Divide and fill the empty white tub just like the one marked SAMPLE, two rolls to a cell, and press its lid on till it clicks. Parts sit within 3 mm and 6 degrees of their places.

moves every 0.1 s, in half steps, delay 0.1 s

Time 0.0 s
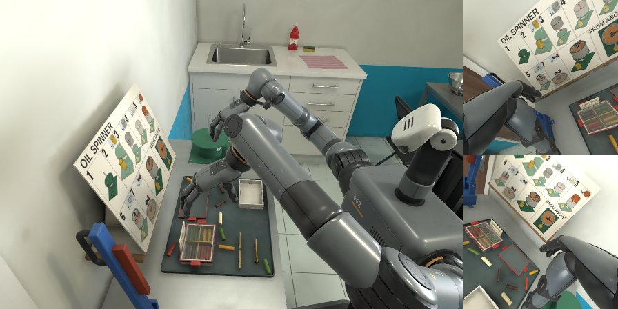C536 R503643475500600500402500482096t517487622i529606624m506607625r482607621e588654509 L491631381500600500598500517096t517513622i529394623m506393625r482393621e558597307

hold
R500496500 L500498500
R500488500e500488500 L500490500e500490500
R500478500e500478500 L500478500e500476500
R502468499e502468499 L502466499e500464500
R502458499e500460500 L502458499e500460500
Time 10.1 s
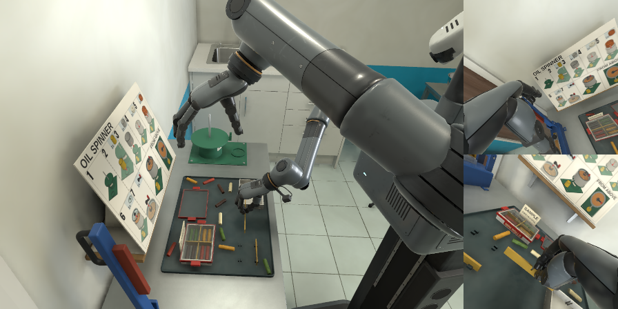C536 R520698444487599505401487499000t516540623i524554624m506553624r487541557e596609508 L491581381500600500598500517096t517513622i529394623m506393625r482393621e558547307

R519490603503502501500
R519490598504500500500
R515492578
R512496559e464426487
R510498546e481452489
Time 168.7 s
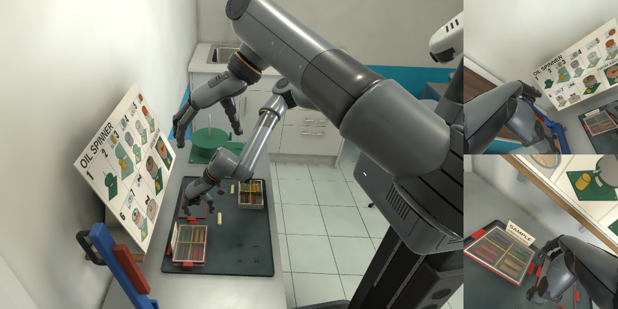C536 R477691429513599500401513502040t516507624i527584625m506543575r487540567e552608492 L491581381500600500598500517096t517513622i529394623m506393625r482393621e558547306

R460492462501466497500
R467494470501472497500
R472494476500478500500
R477496478500480500500
R480496479500482500500
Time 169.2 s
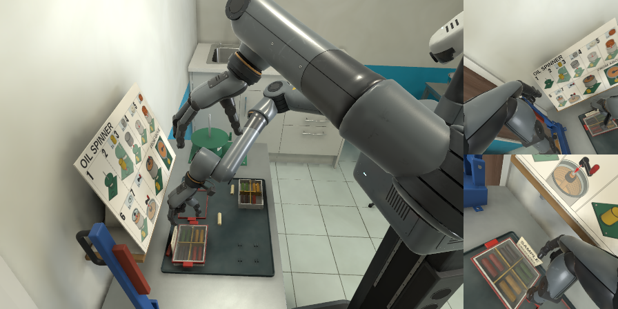C536 R467689420515599505405516474040t516507624i527584625m506543575r487540567e544608485 L491581380500600500598500517096t517513622i529394623m506393625r482393621e558547306

R482496482499484498500
R483496484502484499500
R480492488
R481490489502494499500
R482488491
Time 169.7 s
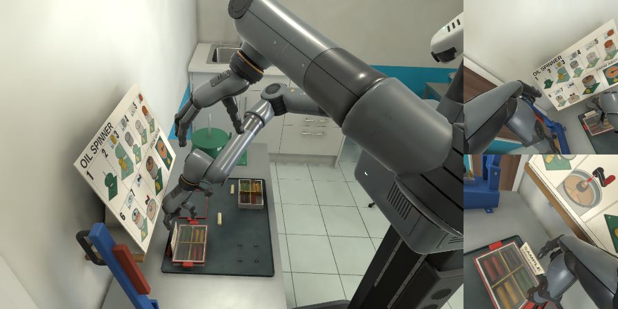C536 R464690417514599507409516462040t516507624i527584625m506543575r487540567e541609481 L492580381500600500599500517096t517513622i529394623m506393625r482393621e558547307

R484486490501496497500 L495502494
hold
hold
hold
R487484497 L499502498
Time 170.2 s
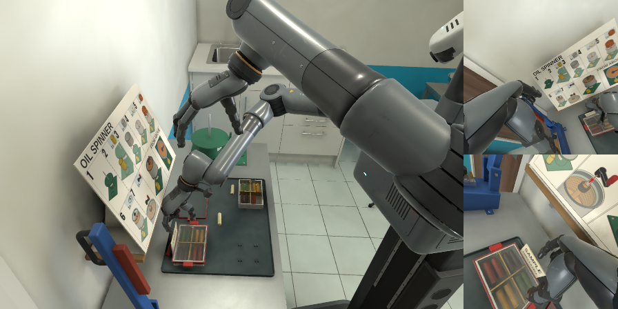C536 R463690416515599506409516461040t516507624i527584625m506543575r487540567e541610481 L492581381500600500599500517096t517513622i529394623m506393625r482393621e558547306

hold
hold
R492488497
R496492497
R501498497
R504500498
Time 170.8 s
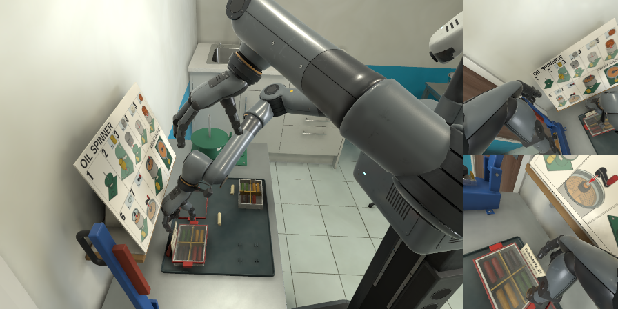C536 R463691416514599506410516460040t516507624i527584625m506543575r487540567e541609481 L491581381500600500598500517096t517513622i529394623m506393625r482393621e558547306

hold
R504500503 L501500502
hold
hold
hold
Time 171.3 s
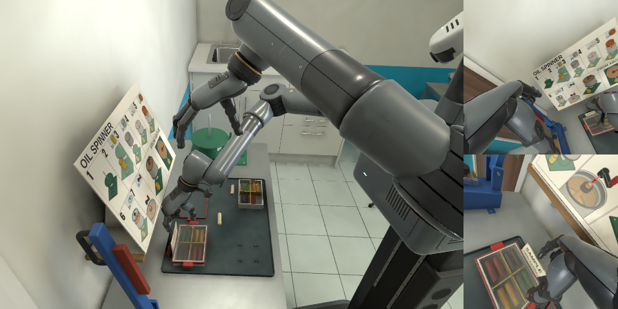C536 R464691416515599507410517460040t516507624i527584625m506543575r487540567e540609481 L491581381500600500598500517096t517513622i529394623m506393625r482393621e558547307

hold
hold
R495512498502500499500
R489524497 L501498497
R489530497502500499500
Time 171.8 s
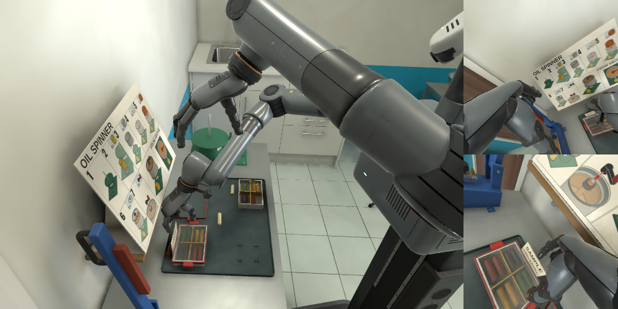C536 R463693416516598508410518460040t516507624i527585625m506543575r487540567e540611479 L492581381500600500598500517096t517513622i529394623m506393625r482393621e558547307

R495528498e494508488 L499500498
R500524500
R505520497
R513514498
R516504501
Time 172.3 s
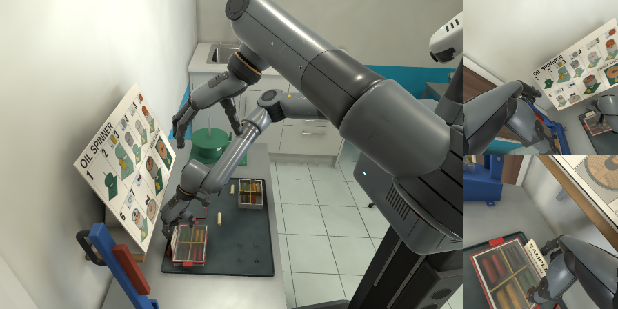C536 R463699415516598508410518460040t516507624i527585625m506543575r487540567e539613477 L491581380500600500598500517096t517513622i529394623m506393625r482393621e558547306

R519500502
R522500500
R521500501i500499501
R521500501
R522500500
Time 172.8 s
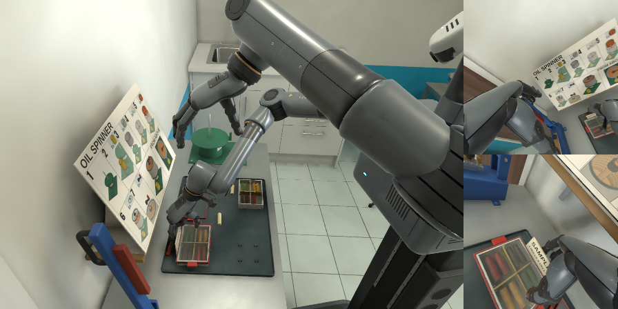C536 R468699415516598508410518460042t516507624i527587625m506543575r487540567e542613481 L491581380500600500598500517096t517513622i529394623m506393625r482393621e558547306

R522500500i500497500
R521500501i500497500
R519500502i500497500
R520500499
R519500497i500497500
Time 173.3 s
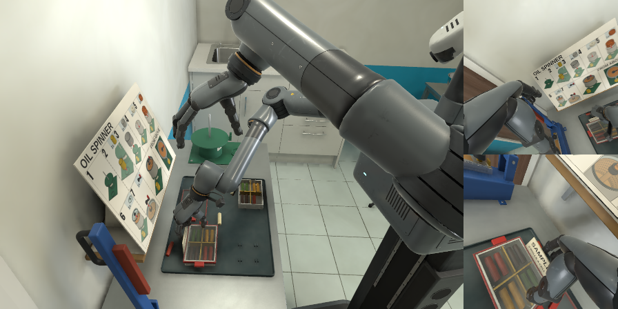C536 R473699415516598508410518460041t516507624i527586625m506543575r487540567e544613483 L491581380500600500598500517096t517513622i529394623m506393625r482393621e558547306

R511498499
R498494501
R494480501
R496464500i500500499
R498454501i500502500
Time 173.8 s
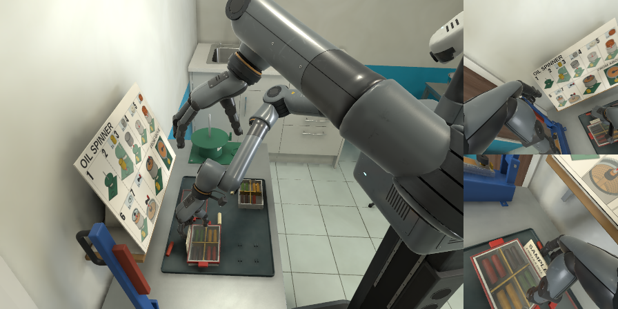C536 R474697415516598508410518460039t516507624i527583625m506543575r487540567e544612484 L491581380500600500598500517096t517513622i529394623m506393625r482393621e558547306

R500452500
R500466500
R500484500
R500494500
hold
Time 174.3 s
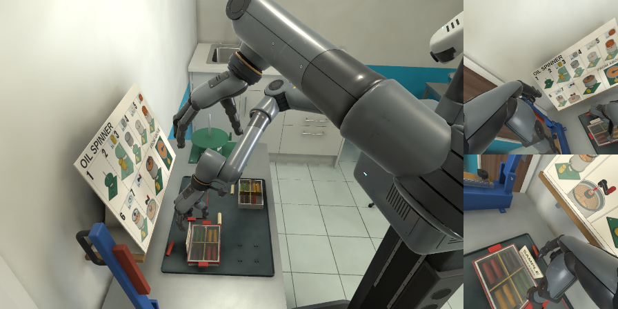C536 R474688415516598508410518460040t516508624i527585625m506543575r487540567e545607486 L491581380500600500598500517096t517513622i529394623m506393625r482393621e558547306

hold
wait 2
R496496500502492504500
R489494501504482507500e495488498
R487504502505474511500
R488516504505468513500
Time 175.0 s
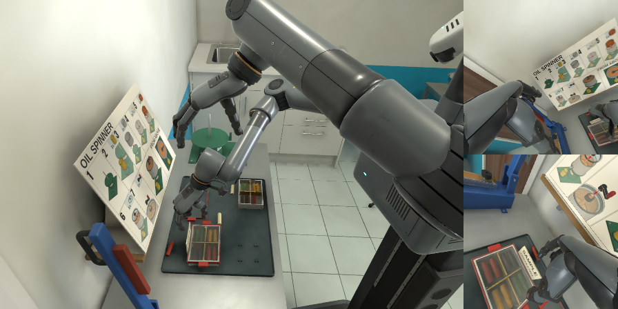C536 R473687415513599511413516454040t516508624i527585625m506543575r487540567e544606486 L491581380500600500598500517096t517513622i529394623m506393625r482393621e558547306

R490522503505466513500
R488522504503468514500
R487522502502468513500
R488522504502468513500
R488520504501466515500 L500500500
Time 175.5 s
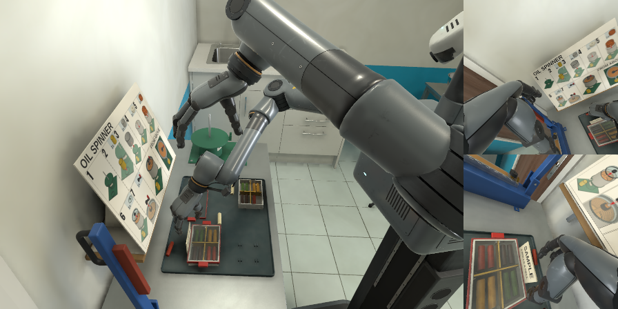C536 R469693417497599516429509430040t516508624i527585625m506543575r487540567e544607486 L491581380500600500598500517096t517513622i529394623m506393625r482393621e558547306

R487522502499466516500
R487522502498468514500
R487520500498468514500
R485520497497468513500
R486518494497468513500
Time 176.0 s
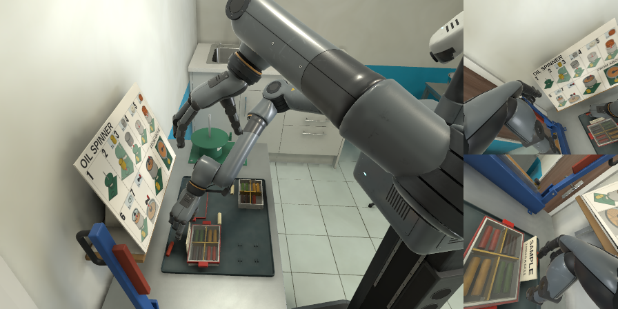C536 R465699417477597511456500410040t516508624i527585625m506543575r487540567e542607484 L491581381500600500598500517096t517513622i529394623m506393625r482393621e558547306

R486512494497470511500
R483510493497476511500e480486479
R482504487497480511500e504536495
R479506468498484505500e501550484
R469504457499490503500
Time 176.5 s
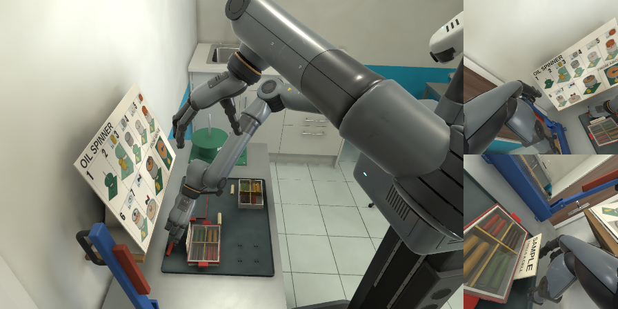C536 R459702414466594501478493403040t516508624i527585625m506543575r487540567e538609479 L491581380500600500598500517096t517513622i529394623m506393625r482393621e558547306

R474508462
R484514477
R490510489
R495506496
hold
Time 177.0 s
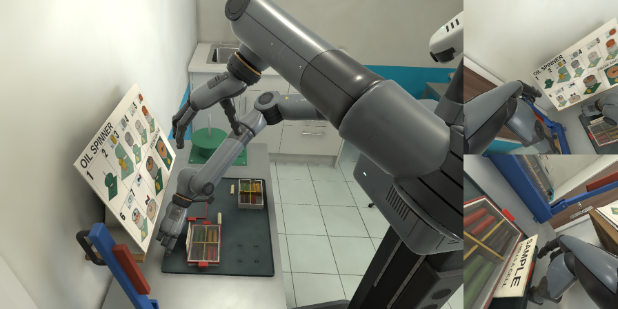C536 R454704406466594500481493402040t516508624i527585625m506543575r487540567e536613472 L491581380500600500598500517096t517513622i529394623m506393625r482393621e558547306

hold
R500500500
hold
hold
hold
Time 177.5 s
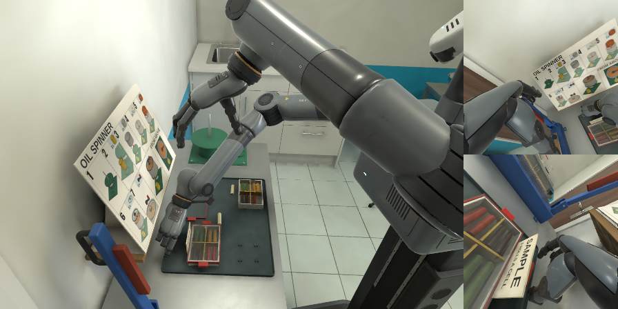C536 R454705406465594500481493402040t516508624i527585625m506543575r487540567e535613472 L491581380500600500598500517096t517513622i529394623m506393625r482393621e558547306

hold
R500502500
R500508500
R500512500
R502510499
R502510499
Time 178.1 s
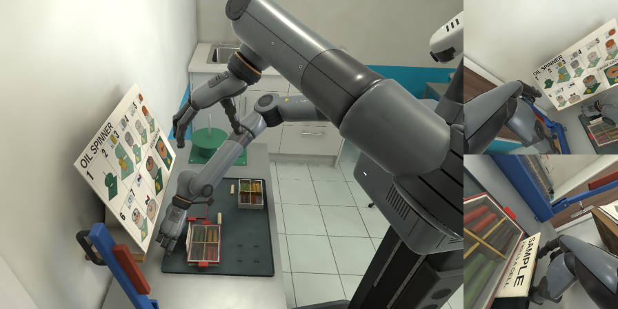C536 R454706407465594500481493402040t516508624i527585625m506543575r487540567e536614471 L491581380500600500598500517096t517513622i529394623m506393625r482393621e558547306

R501510502
R500508500
R500506500
hold
hold
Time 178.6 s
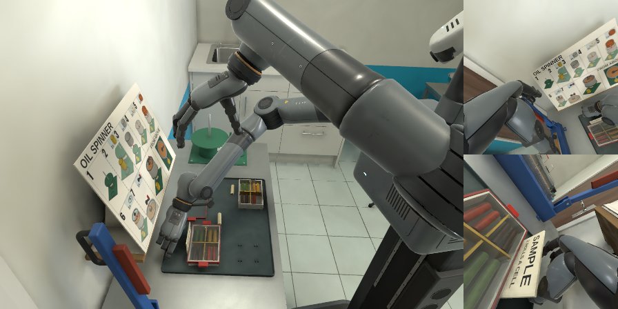C536 R454709407465594500481493402040t516508624i527585625m506543575r487540567e536616471 L491581381500600500598500517096t517513622i529394623m506393625r482393621e558547306

hold
Rt501503500i500496500
hold
Rt500503500i499496500
Rt500503500i500496500
Ri500495500
Rt500503500i500495500
Rt500499500i500499500m500500499
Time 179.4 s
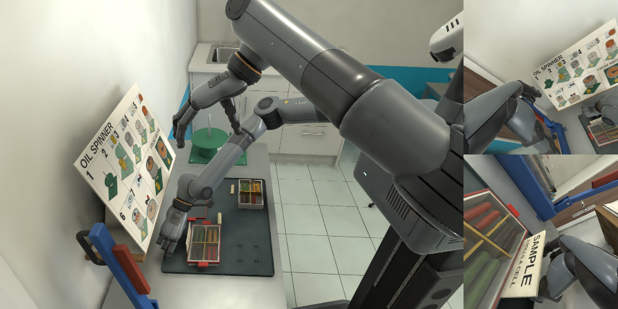C536 R454709407465594500481493402034t517511624i526579625m506543575r487540567e536616471 L491581381500600500598500517096t517513622i529394623m506393625r482393621e558547306

Rr500500499
hold
Rt500502500i500498500m500500499
Rr500500499
Rm500500499
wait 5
R499482507
R499468521
R494472550
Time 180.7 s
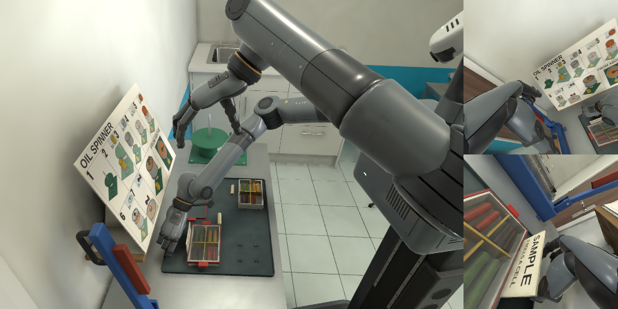C536 R454706408465594500481493402034t517511624i526578625m506544573r487540565e536614473 L491581380500600500598500517096t517513622i529394623m506393625r482393621e558547306

R494488575500498500500
R495494581e523502531
R501498576e522498529
R518498574e531494538
R540498574e542488551
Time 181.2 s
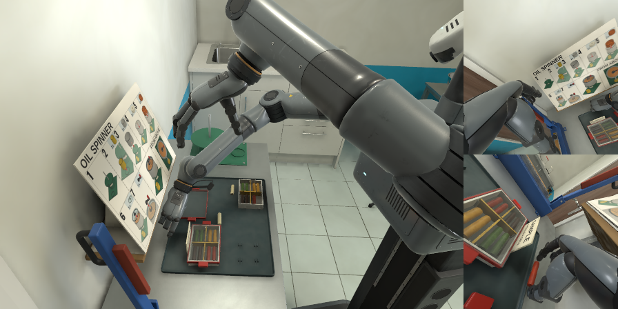C536 R453704425465594500481493402034t517511624i526578625m506544573r487540565e541614480 L491581381500600500598500517096t517513622i529394623m506393625r482393621e558547306

R565496566e551474559
R586494555500498500500e556464561
R597494545e561454558
R601496538
R599496535
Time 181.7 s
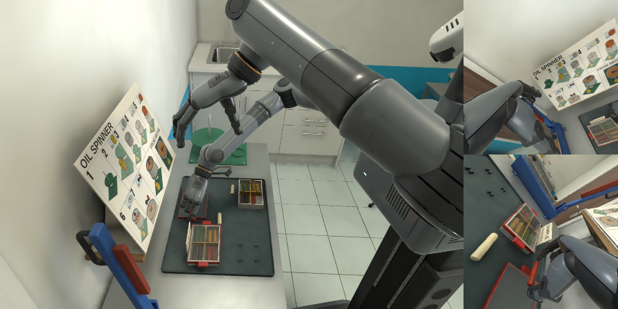C536 R472702442465593500482493402034t517511624i526578625m506544573r487540565e555606495 L491581381500600500598500517096t517513622i529394623m506393625r482393621e558547306

R597494536
R599494535499498498500
R599496535
R599496535
R594496535
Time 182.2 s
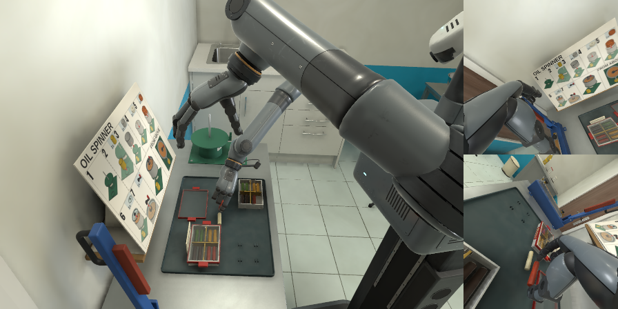C536 R501700452465594500483494402034t517511624i526578625m506544573r487540565e575591506 L491581381500600500598500517096t517513622i529394623m506393625r482393621e558547306

R572496526500498500500
R550498519
R540498516
R537498515
R539498514
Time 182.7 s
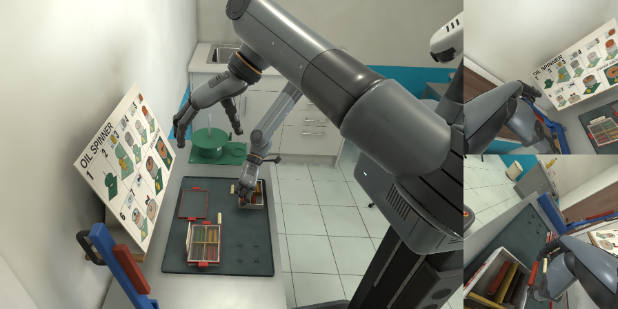C536 R517699458465594500484494401034t517511624i526578625m506544573r487540565e581584507 L491581381500600500598500517096t517513622i529394623m506393625r482393621e558547306

R536498513
R533498512
R533500512
R531498511
R529498512
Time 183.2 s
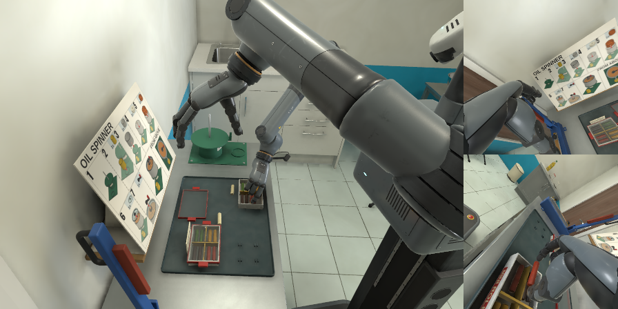C536 R527699462465594500484494401034t517511624i526578625m506544573r487540565e588580508 L491581381500600500598500517096t517513622i529394623m506393625r482393621e558547306

R526504511
R521512510e521514505
R513514504e516518505
R508510503e515514503
hold
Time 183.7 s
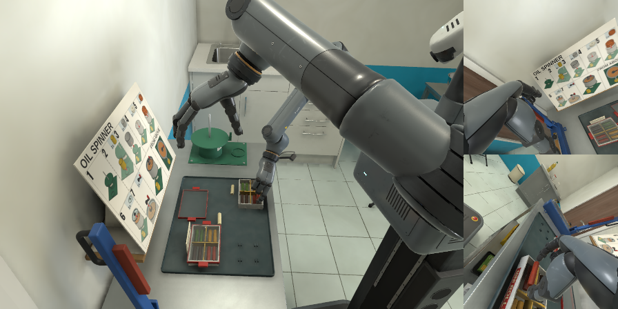C536 R533701464465594500484494401034t517511624i526578625m506544573r487540565e593582509 L491581381500600500598500517096t517513622i529394623m506393625r482393621e558546306

R502502499
hold
hold
hold
R502502499500492500500
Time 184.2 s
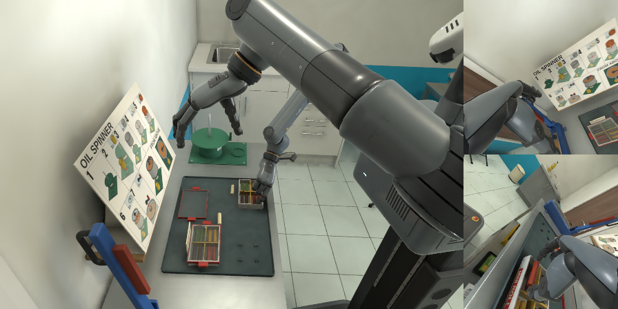C536 R533701464465594500484494401034t517511624i526578625m506544573r487540565e594583509 L491581380500600500598500517096t517513622i529394623m506393625r482393621e558547307

R504506498500488500500
R502506499500490500500e504512503
R501502497e508510503
R501500497500498500500e510508502
Re507506501
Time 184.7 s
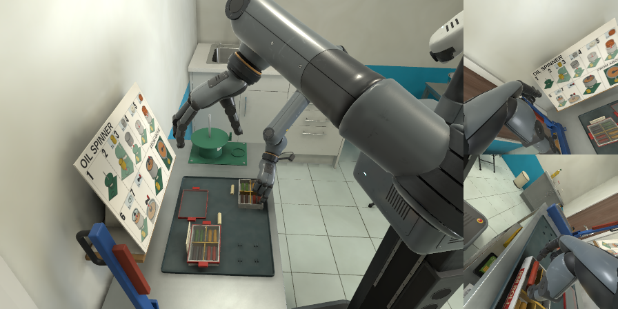C536 R534702463465594497491494401034t517511624i526578625m506544573r487540565e595585509 L491581381500600500598500517096t517513622i529394623m506393625r482393621e558546306

Rt500501500
R500500500t500499500i500501500
Rt500498500i500502500
Rt500497500i500503500
Rt500497500i500504500
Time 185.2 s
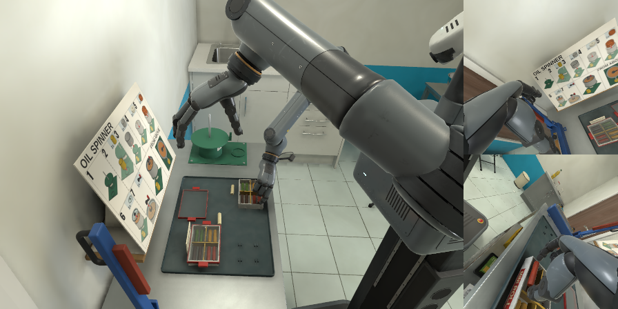C536 R534702463465594497492494401036t516509624i527580625m506544573r487540565e596586509 L491581381500600500598500517096t517513622i529394623m506393625r482393621e558547307

Rt500497500i500506500m500500501r500500501
Rt500499500
hold
Rm500500501r500500501
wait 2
Re510504502
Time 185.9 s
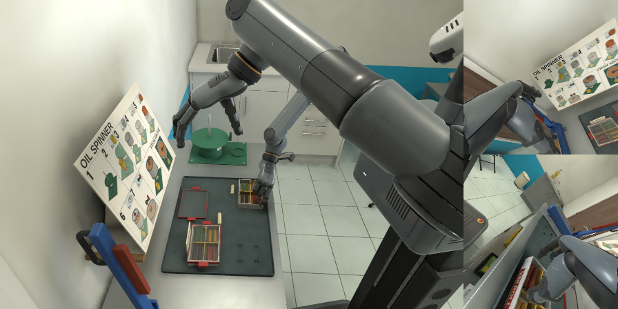C536 R534702463465594497491494401041t516507624i527585625m506543574r487540566e596586509 L491581381500600500598500517096t517513622i529394623m506393625r482393621e558547307

Re521514502
Re533522503
Re535524502
Re539532502
Re542534499
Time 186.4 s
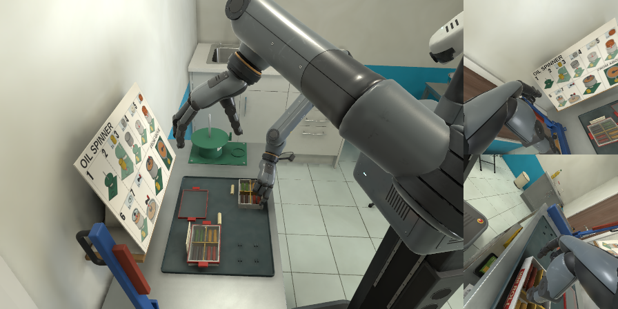C536 R534702463465594497491494401041t516507624i527585625m506543575r487540567e602590510 L491581381500600500598500517096t517513622i529394623m506393625r482393621e558547307

Re546538497
R497500499e548546493
Re553552489
R498498501e550556483
R490490503502508499500t500506500i499494500e537540485
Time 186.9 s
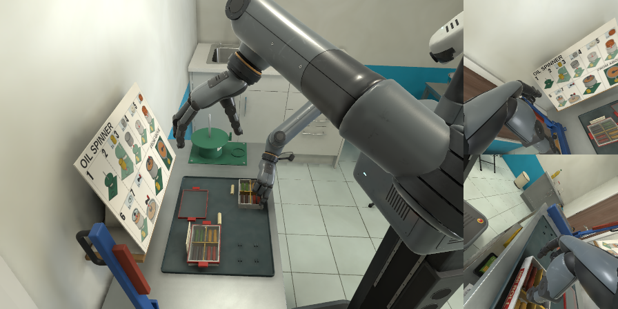C536 R534702463466594497491494401041t516507624i527585625m506543575r487540567e617605508 L491581381500600500598500517096t517513622i529394623m506393625r482393621e558547306

R478480505501520497500t500510500i499490500e513508495
R463484508502528495500t500505500i499495500
R455496512500532491500t501508499i500493499m500500499r500500499
R448502513498536492500t501497500i500497500m500500501r500500501
R448502513499538494500t500501500i500498500r500500501
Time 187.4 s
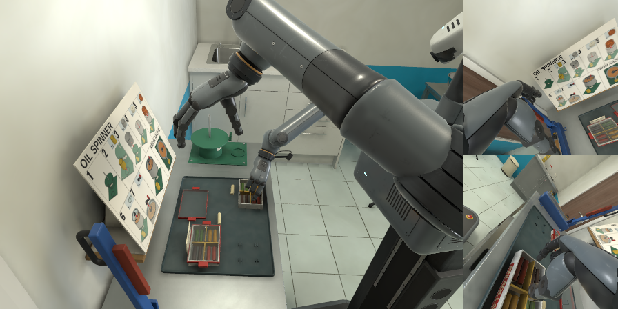C536 R526700465470595504473495404029t517515624i526577625m506543574r487540566e615605508 L492581380500600500598500517096t517513622i529394623m506393625r482393621e558547306

R449502515499536494500t500507499i499491498m500500499r500500499
R450500512497536495500t501522496i498479494m500500497r500500497
R450500512497538495500t500501500i500502500m500501500r500500499
R450500512496538493500m500500501r500500501
R448500513495538494500
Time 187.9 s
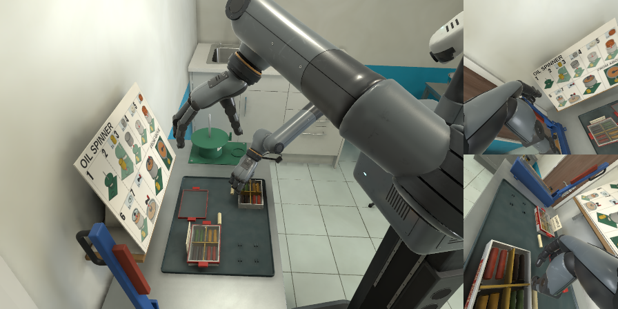C536 R513700469478597511442496419008t517528622i525562622m506544573r487540565e609610508 L491581380500600500598500517096t517513622i529394623m506393625r482393621e558547306

R448502513495536496500
R449502515495536496500
R449500515495536496500
R449500515495536496500
R449500515495536496500
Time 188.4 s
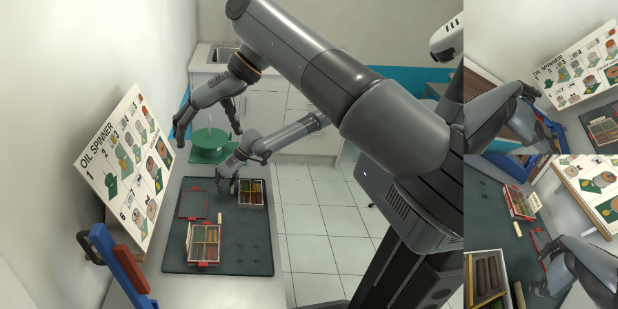C536 R498701474489599512416497447025t517518624i526575625m506544575r487540567e605631500 L491581381500600500598500517096t517513622i529394623m506393625r482393621e558547306

R449500515494536496500
R449502515494536496500
R449502515494536496500
R448500513492536497500
R449500515493536499500
